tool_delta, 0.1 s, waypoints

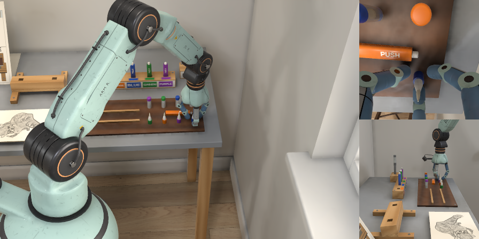R 64 1191 1219, -1 100 0, 91 1 -41, 27, tips 0 -22 146, 18 10 146, -19 11 146. Base. Camera 2015, 1 70 71, 100 -1 0

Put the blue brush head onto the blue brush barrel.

R500500500500500499491t500504500i496498500m504498500 B500500500
